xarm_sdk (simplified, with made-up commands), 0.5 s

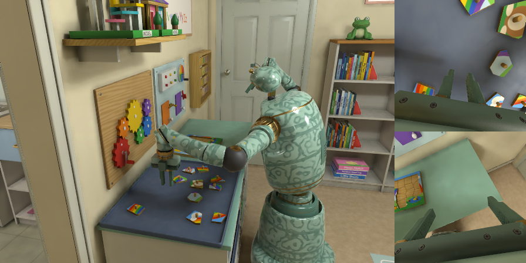R 391 -397 298, 56 0 -83, 1 -100 0, 110. L 466 557 82, -1 0 -100, -99 -17 1, 26. Base. Camera -98 1433 686, 41 -85 -34, -90 -43 -1
right.set_servo_cartesian([391.0, -396.6, 297.9, -179.9, -34.1, 0.3])
right.set_gripper_position(850)
left.set_servo_cartesian([465.9, 556.5, 82.0, 179.5, 0.1, -80.1])
left.set_gripper_position(202)
base.move(0.0, 0.0, 0.0)

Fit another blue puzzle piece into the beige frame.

right.set_servo_cartesian([391.1, -396.8, 297.7, -179.9, -34.1, 0.3])
left.set_servo_cartesian([518.4, 659.8, 75.9, 179.9, 0.3, -74.3])
